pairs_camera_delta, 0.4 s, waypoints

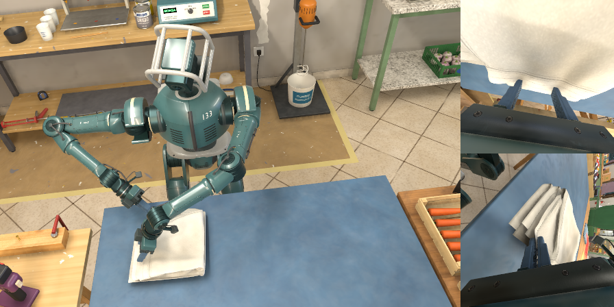R -311 231 1534, 74 65 17, 51 -39 -77, 4. L -325 352 1410, -42 67 62, 11 71 -70, 59. Base. Camera 1289, -6 -70 -72

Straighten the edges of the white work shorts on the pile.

R: position x=+1 y=-6 z=+5 rotation rx=+0.1 ry=+0.7 rz=+1.0 grip=-4 | L: position x=+0 y=+1 z=+1 rotation rx=+0.0 ry=+0.1 rz=-0.1 | base forward=+0 left=+0 turn_left=+0.0
